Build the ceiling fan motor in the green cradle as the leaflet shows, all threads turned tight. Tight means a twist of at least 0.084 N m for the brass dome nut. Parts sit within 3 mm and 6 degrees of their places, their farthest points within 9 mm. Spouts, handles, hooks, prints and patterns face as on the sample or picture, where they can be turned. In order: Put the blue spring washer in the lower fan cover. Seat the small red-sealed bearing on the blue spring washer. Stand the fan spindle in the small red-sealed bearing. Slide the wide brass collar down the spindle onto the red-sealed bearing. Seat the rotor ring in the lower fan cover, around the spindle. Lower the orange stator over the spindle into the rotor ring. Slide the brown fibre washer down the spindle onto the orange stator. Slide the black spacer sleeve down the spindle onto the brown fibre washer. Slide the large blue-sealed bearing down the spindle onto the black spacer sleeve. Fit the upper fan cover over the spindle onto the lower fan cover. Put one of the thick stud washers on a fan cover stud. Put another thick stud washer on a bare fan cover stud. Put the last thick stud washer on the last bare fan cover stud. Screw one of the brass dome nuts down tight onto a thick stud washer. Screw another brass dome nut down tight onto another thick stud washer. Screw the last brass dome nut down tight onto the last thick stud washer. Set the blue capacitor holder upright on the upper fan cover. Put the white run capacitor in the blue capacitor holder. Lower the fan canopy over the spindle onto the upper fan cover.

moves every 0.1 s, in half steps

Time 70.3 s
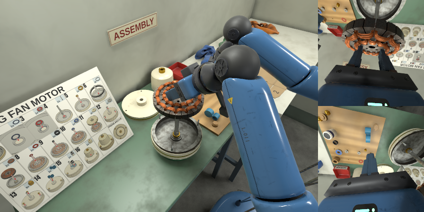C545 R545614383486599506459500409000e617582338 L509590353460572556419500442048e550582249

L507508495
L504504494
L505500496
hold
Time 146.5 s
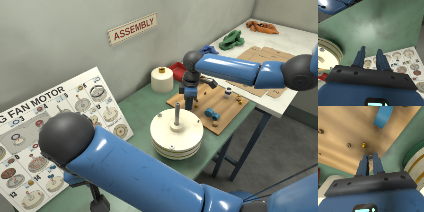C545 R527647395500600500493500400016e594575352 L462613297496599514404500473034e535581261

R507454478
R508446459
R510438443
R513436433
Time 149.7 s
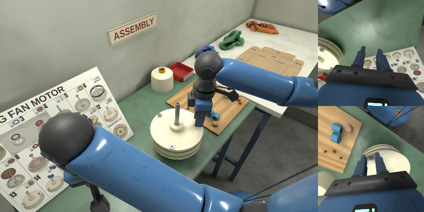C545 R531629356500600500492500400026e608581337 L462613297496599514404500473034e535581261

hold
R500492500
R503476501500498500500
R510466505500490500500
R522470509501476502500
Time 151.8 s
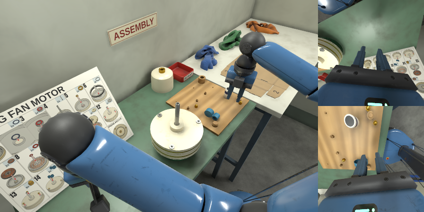C545 R571630387500600500586500449026e626582330 L462613297496599514404500473034e535581261

R546526536502462499500
R546526536500464500500
R546528536500464500500
R544532537502464499500
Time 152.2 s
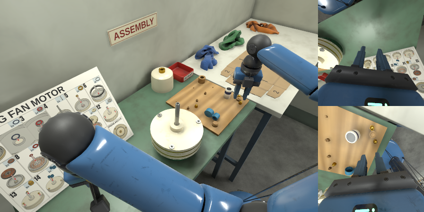C545 R582637396499600500598501478026e626582329 L462613297496599514404500473034e535581261

R537532529501470497500
R522528518499482498500
R510520509500492500500
hold
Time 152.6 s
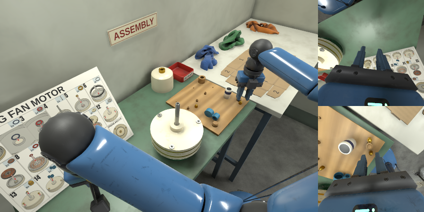C545 R588643400500600499600500494026e625582330 L462613297496599514404500473034e535581261

hold
hold
hold
hold
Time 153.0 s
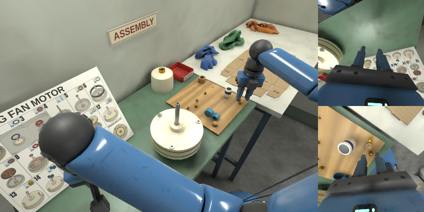C545 R588643400500600500600500494026e625582330 L462613297496599514404500473034e535581261

R498518501500498500500
R498536501
R500536500502498499500
R500526500
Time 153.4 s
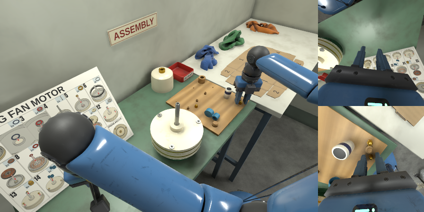C545 R588650401500600500600500495026e625582330 L462613297496599514404500473034e535581261

R499514498
hold
R502498499
R502498499500500500473
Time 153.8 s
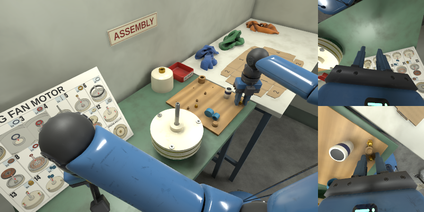C545 R588651400500600500600500495026e625582330 L462613297496599514404500473034e535581261

hold
hold
hold
hold
hold
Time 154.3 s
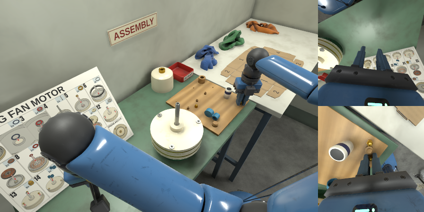C545 R588651400500600500600500495012e625582330 L462613297496599514404500473034e535581261

hold
hold
R500482500
R496464500
R478464493
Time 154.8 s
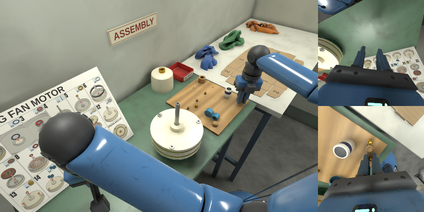C545 R587647400500600501600500495012e625582330 L462613297496599514404500473034e535581261

R456468485
R428466478
R408464473
R401466469
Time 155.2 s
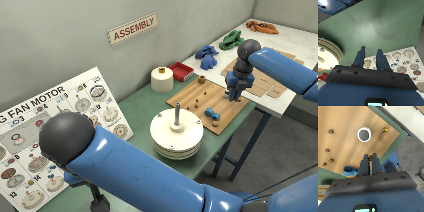C545 R573639396501600501600499495012e623582333 L462613297496599514404500473034e535581261

R400466467499498503500
R400466467
R400466467
R401466465
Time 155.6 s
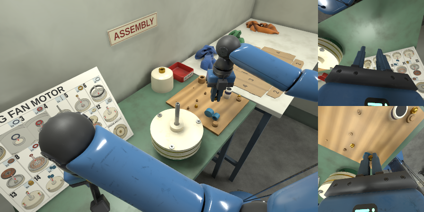C545 R551632389500600501600500496012e614581340 L462613297496599514404500473034e535581261

R400468463500498500500
R402470460
R403470459
R403472458
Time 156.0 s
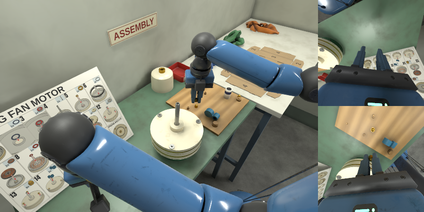C545 R532626381501600501600499497012e600578345 L462613297496599514404500473034e535581261

R403472458498498501500
R403472458
R405474457
R412478460
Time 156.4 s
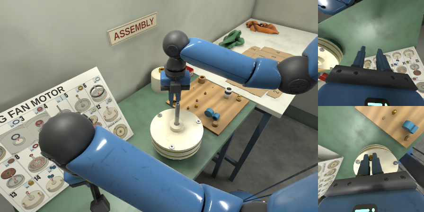C545 R507620370501600500600499498012e582571346 L462613297496599514404500473034e535581261

R425486466
R453498477
R481508490
R497508497
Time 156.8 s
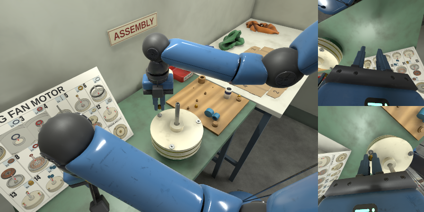C545 R496618365501600500600499498012e573566346 L462613297496599514404500473034e535581261

hold
hold
hold
hold
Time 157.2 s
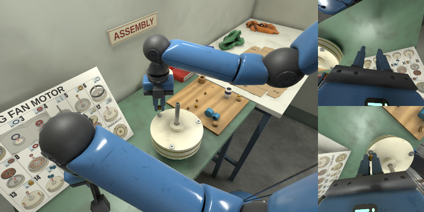C545 R496619365500600500600500498012e573566345 L462613297496599514404500473034e535581261

R498514501
R498526501502498499500
R500528500
R500522500
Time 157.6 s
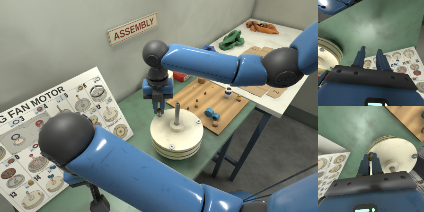C545 R496624365501600501600499499012e573566345 L462613297496599514404500473034e535581261

R500518500
R500514500
hold
hold
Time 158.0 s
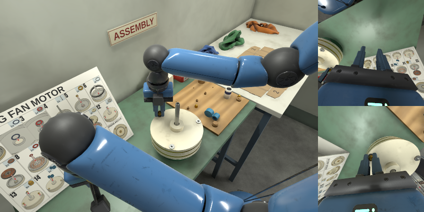C545 R496626365501600501600499499012e573566345 L462613297496599514404500473034e535581261

hold
R498502501500546500500
R498502501501594502500
R500502500501610502500
